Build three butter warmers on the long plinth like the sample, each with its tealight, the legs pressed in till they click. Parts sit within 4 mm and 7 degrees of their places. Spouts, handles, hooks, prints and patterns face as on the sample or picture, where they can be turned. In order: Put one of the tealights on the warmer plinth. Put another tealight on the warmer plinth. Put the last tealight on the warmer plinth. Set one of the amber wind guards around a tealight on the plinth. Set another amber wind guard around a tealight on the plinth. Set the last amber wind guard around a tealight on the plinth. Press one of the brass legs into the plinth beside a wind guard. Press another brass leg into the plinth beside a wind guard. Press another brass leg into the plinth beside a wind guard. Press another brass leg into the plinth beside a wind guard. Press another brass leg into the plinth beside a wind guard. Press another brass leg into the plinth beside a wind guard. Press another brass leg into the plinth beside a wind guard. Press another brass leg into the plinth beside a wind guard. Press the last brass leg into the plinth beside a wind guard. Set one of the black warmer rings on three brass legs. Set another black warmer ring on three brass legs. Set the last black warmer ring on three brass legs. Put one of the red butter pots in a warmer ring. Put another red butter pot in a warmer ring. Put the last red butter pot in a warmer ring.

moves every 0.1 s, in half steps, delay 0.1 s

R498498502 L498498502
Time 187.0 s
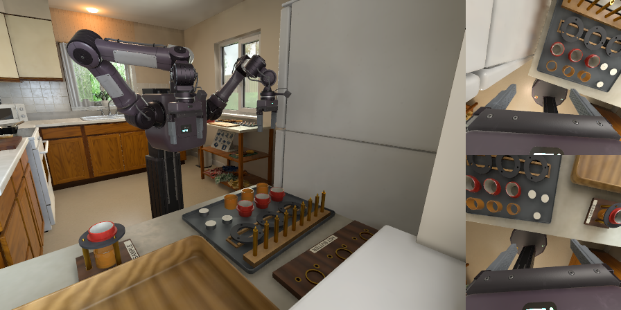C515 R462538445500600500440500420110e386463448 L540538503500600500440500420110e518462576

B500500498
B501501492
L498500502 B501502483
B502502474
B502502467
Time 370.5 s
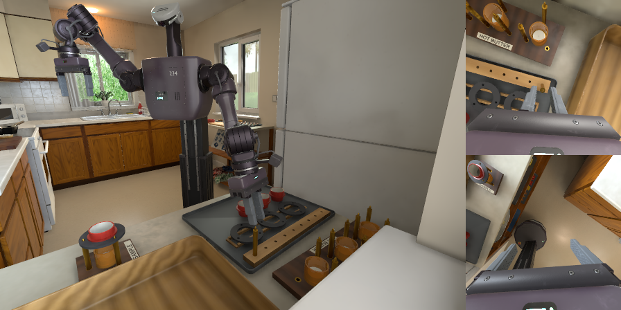C515 R358500469500600500404500527110e333425541 L517580383520597484438500421027e505549480

hold
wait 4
L500500502
hold
hold
hold
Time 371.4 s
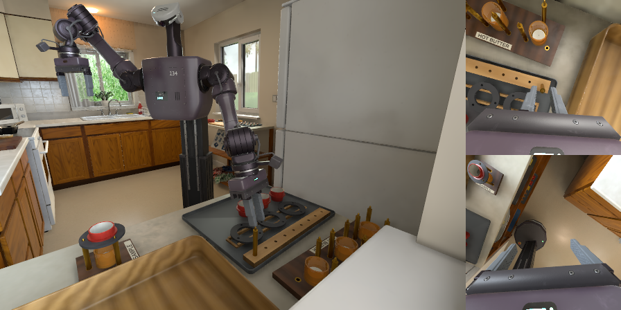C515 R358500469500600500404500527110e333425541 L518581383520597484438500422027e505549480

L501508504
L501520504
L500534502
L498540502500500500473
L498532502
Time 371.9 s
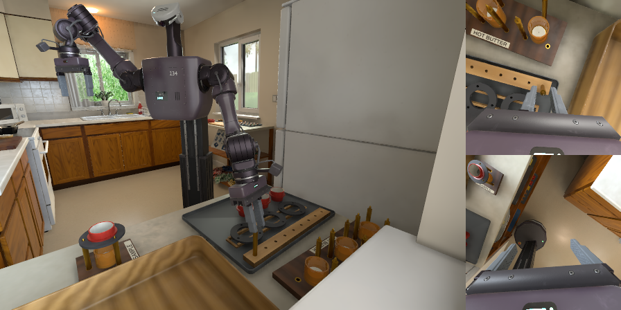C515 R358500469500600500404500527110e333425541 L518587383520597484438500422027e505549481

L500520502
L500508502
hold
hold
hold
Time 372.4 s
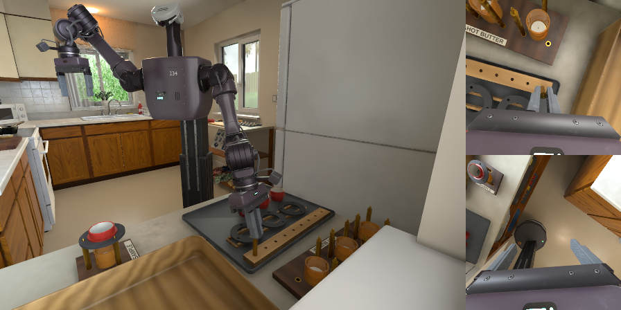C515 R358500469500600500404500527110e333425541 L518591383520597484438500422012e505550482

hold
L500486502
L502474500
L510466491
L525466482
L547474463500496500500
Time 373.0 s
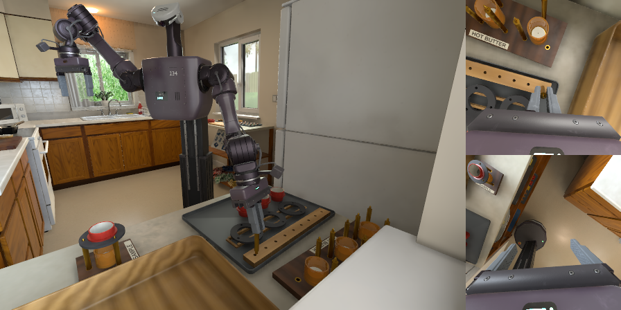C515 R357500469500600500404500527110e333425541 L519586382520597484438500422012e505549480

L566482446500494500500
L574488438498496500500
L572496440498496500500
L559504452500496498500
L543510465
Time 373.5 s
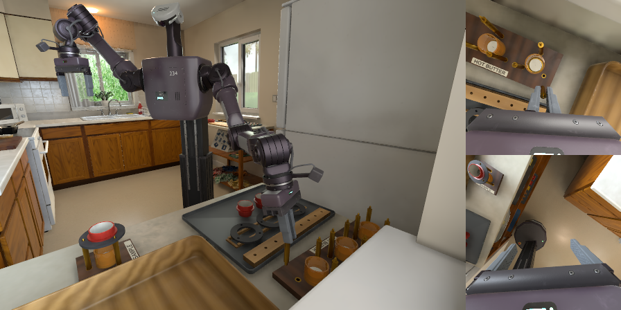C515 R358500468500600500404500527110e333425541 L538584365521597486442500419012e510536462

L523516482498498498500
L505516497
L501508504
L499500504
hold
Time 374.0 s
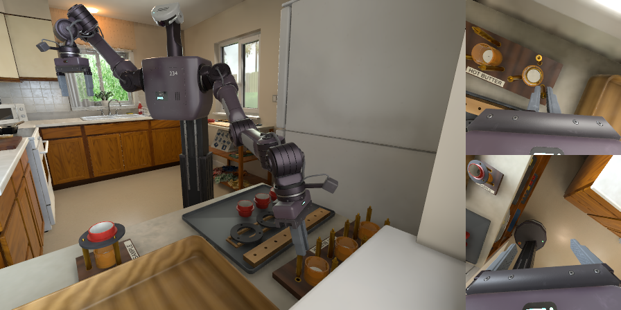C515 R358500469500600500404500527110e333425542 L542587362522596485442500418012e511533460

hold
hold
hold
hold
L497496503
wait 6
L499504504
L501510504
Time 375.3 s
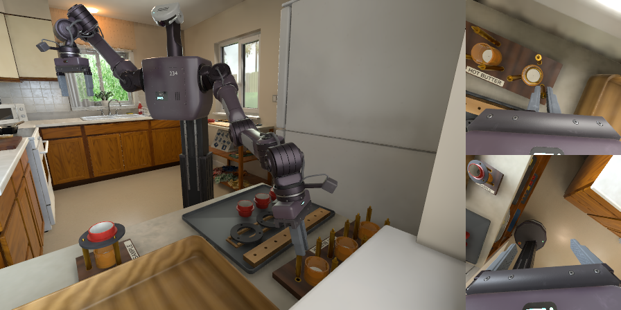C515 R358500469500600500404500527110e333425542 L541587362522596485442500418012e511533460

L501514504
L498512502
L498512502
L498510502
L499504504500500500500
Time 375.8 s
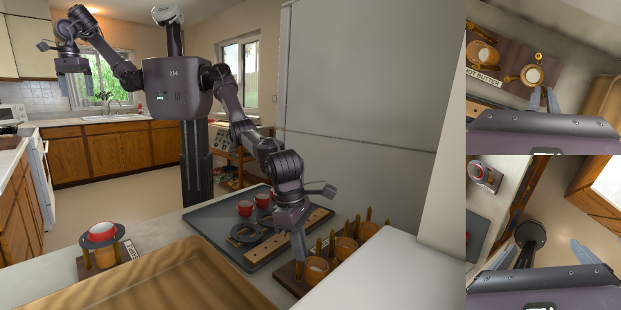C515 R358500469500600500404500527110e333425542 L542591362522596485442500418012e511533459

hold
hold
L498510502
L498518502
L499526504
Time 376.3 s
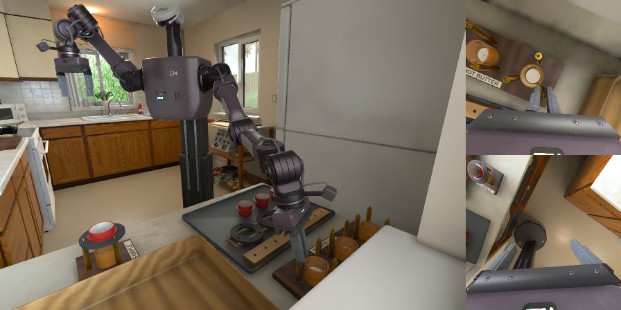C515 R357500469500600500404500527110e333424541 L542592362522596485443500418012e511532459

L499532504
hold
L498530502
hold
hold
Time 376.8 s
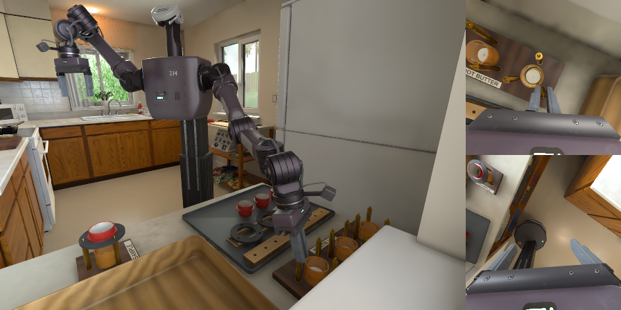C515 R357500469500600500404500527110e333424541 L542592362523596484443500418012e511532458

L499520504
L499510504
L497502505
L497494503
L497492503
hold
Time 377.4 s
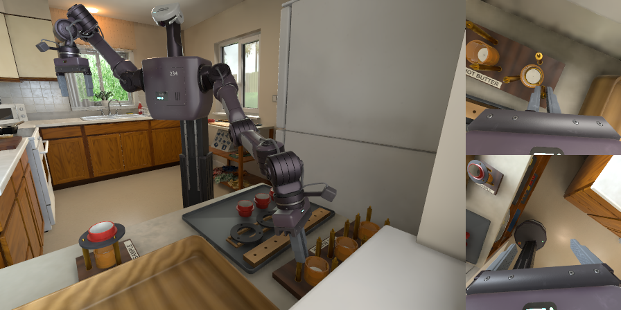C515 R358500468500600500404500527110e333425541 L542592362522596485443501418012e511533459

hold
L497494503
L497498503500500502515
hold
hold
hold
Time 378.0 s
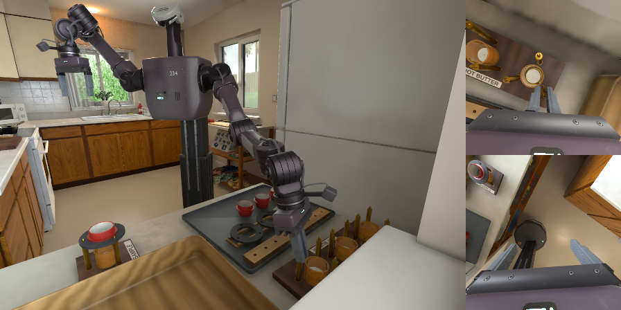C515 R358499469500600500404500527110e333425542 L542592362522596485443500418014e511533459

hold
hold
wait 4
L499498504
hold
hold
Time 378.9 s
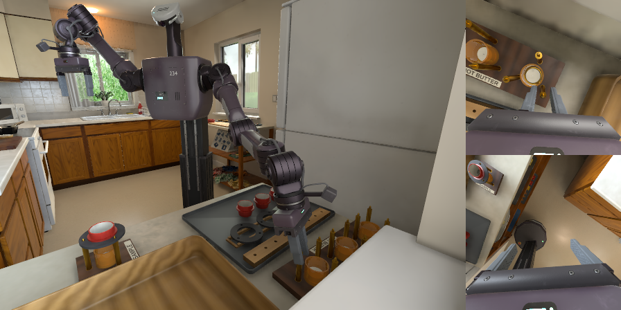C515 R358500469500600500404500527110e333425542 L542592362521597486443500418027e511533459

hold
R499494504 L500494502e505488497
R498482502e501482494 L500480502e505476497
R498466502e503466493 L501462504e501462496
R499454504e503456495 L497452505e499456496
R499452504e505454495 L497450505e499454496
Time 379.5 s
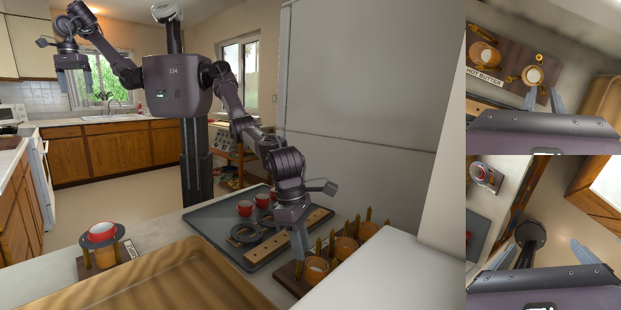C515 R358494468500600500404500527110e333418542 L542586362521597486443500418027e512526460

R499458504e503458493 L498456502e499454494
R498470502e498464490 L498470502e499456494
Re498480490 L498486502e499472494
R498498502
hold
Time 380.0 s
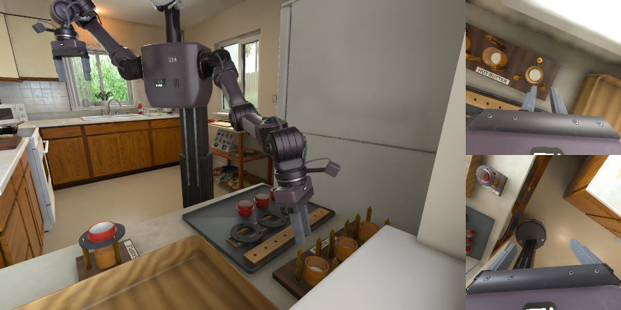C515 R358486469500600500404500527110e333411541 L542579362521597486443500418027e512519459

hold
hold
L491500514
L481506525502500502511
L466516541503498505500
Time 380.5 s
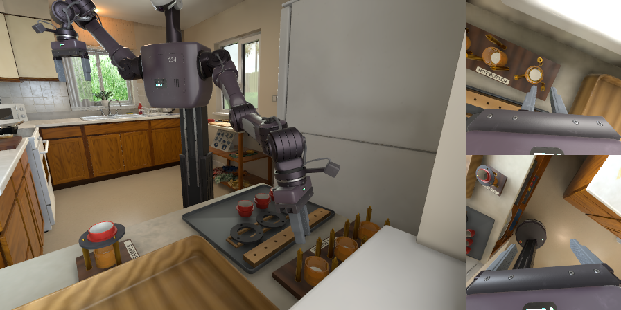C515 R358486469500600500404500527110e333411542 L540579364521597486442501418027e511521462

L452524558504496507500
L438530572507494511500
L432532579509492514500
L430534582509492514500
L430536582509492514500
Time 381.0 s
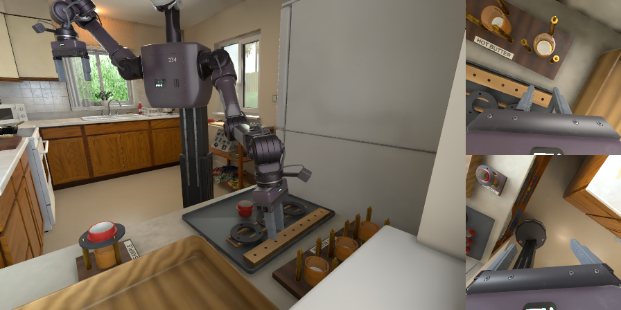C515 R358486469500600500404500527110e333411542 L525587382512599493447500415038e502535477

L434538579507494515500
L438540572507494513500
L448538561506496509500
L461534546505498505500
L479528525
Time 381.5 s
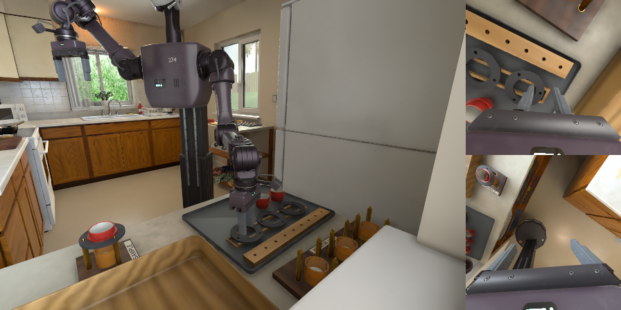C515 R357486469500600500404500527110e333411541 L509598401501600499451500413038e493541492

L494522510
L501512504
hold
hold
hold
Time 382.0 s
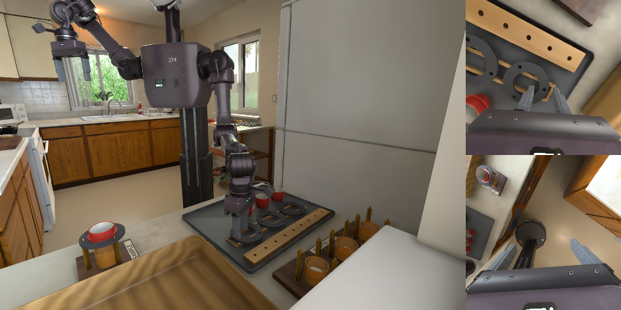C515 R357486469500600500404500527110e333411541 L507602403501600500451501413038e493541492

hold
hold
L502498500
hold
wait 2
L500512500
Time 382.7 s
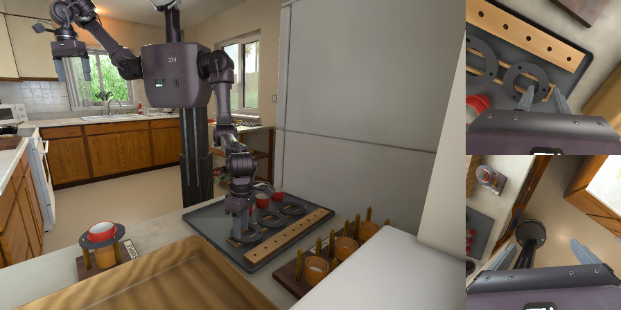C515 R357486469500600500404500527110e333411541 L507602403501600500451501413038e493541492

L498526500498498502479
L498528500
L500522500
L500510502
L500502502
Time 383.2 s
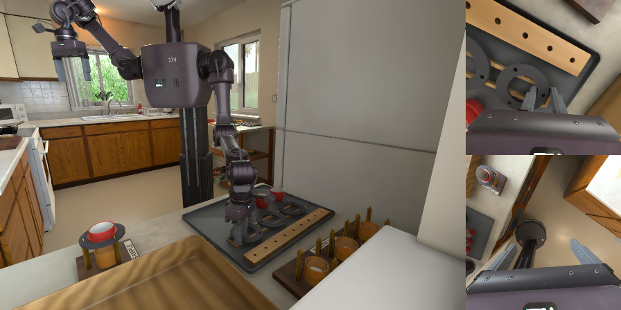C515 R357486469500600500404500527110e333411541 L507608402500600500452500412023e493541491

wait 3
L500500502500500500490
hold
hold
L500490502
L506478501500502500500
L523464495500506498500
L544454486500512498500
